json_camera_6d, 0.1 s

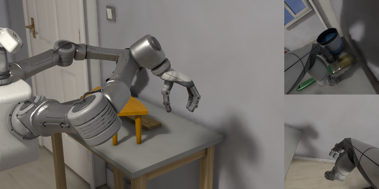R 122 41 1299, 2 94 34, 98 -9 17, 53, tips 13 16 134, 25 85 136, 7 86 135, -11 86 131. L -114 13 2138, 9 91 41, 75 21 -63, 54, tips 13 -16 134, 26 -85 136, 7 -86 135, -11 -43 71. Base. Camera 745, -2 -94 -34
{"right": {"position": [0.122, 0.041, 1.299], "rotation": [-0.194, -0.330, 0.924, 0.981, -0.087, 0.174], "gripper": 0.053, "thumb": [0.013, 0.016, 0.134], "index": [0.025, 0.085, 0.136], "middle": [0.007, 0.086, 0.135], "ring": [-0.011, 0.086, 0.131]}, "left": {"position": [-0.114, 0.013, 2.138], "rotation": [0.658, -0.362, 0.660, 0.748, 0.212, -0.629], "gripper": 0.054, "thumb": [0.013, -0.016, 0.134], "index": [0.026, -0.085, 0.136], "middle": [0.007, -0.086, 0.135], "ring": [-0.011, -0.043, 0.071]}, "base": [0.000, 0.000, 0.000]}

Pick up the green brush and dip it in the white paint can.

{"right": {"position": [0.122, 0.041, 1.299], "rotation": [-0.193, -0.329, 0.924, 0.981, -0.086, 0.175], "gripper": 0.053, "thumb": [0.013, 0.016, 0.134], "index": [0.025, 0.086, 0.135], "middle": [0.007, 0.086, 0.135], "ring": [-0.011, 0.086, 0.131]}, "left": {"position": [-0.114, 0.015, 2.139], "rotation": [0.658, -0.361, 0.661, 0.747, 0.209, -0.631], "gripper": 0.051, "thumb": [0.013, -0.018, 0.134], "index": [0.026, -0.083, 0.136], "middle": [0.007, -0.086, 0.135], "ring": [-0.011, -0.043, 0.071]}, "base": [0.000, 0.000, 0.000]}
